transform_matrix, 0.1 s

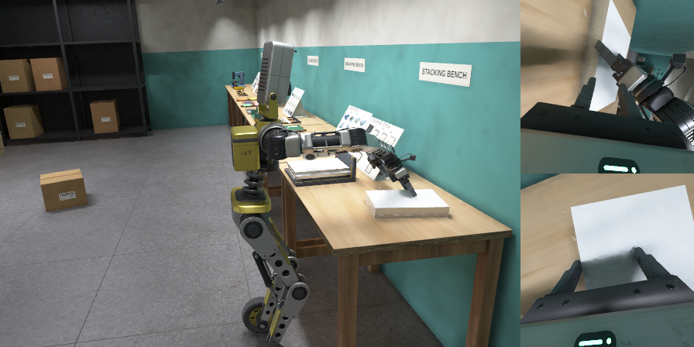R 652 -91 58, 50 -19 -85, -16 -98 12, 94. L 592 26 119, 19 -84 -51, -8 -53 85, 41. Base. Camera -162 -1706 700, 9 95 -30, 99 -10 -4
right matrix: 0.853 -0.162 0.496 0.652 -0.079 -0.980 -0.185 -0.091 0.516 0.119 -0.848 0.058; gripper: 0.094
left matrix: 0.978 -0.085 0.191 0.592 0.119 -0.527 -0.842 0.026 0.172 0.846 -0.505 0.119; gripper: 0.041
base: 0.000 0.000 0.000

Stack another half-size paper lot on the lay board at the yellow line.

right matrix: 0.856 -0.162 0.491 0.651 -0.115 -0.986 -0.124 -0.094 0.504 0.049 -0.863 0.044; gripper: 0.089
left matrix: 0.978 -0.082 0.189 0.593 0.118 -0.528 -0.841 0.024 0.169 0.845 -0.507 0.117
